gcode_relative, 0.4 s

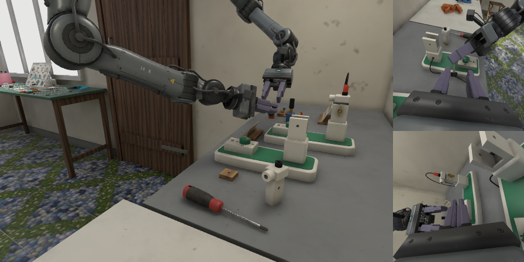R 379 100 958, 71 64 -29, 12 -52 -85, 5. L 361 164 982, 0 -82 -57, -100 1 -1, 38. Base. Camera 530 -627 1127, -48 82 -32, 87 50 -2

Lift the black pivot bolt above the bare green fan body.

T1 G91 G1 X-10.0 Y-10.2 Z10.1 A12.8 B6.7 C-5.5 S0.0
T2 G91 G1 X0.1 Y-0.3 Z0.2
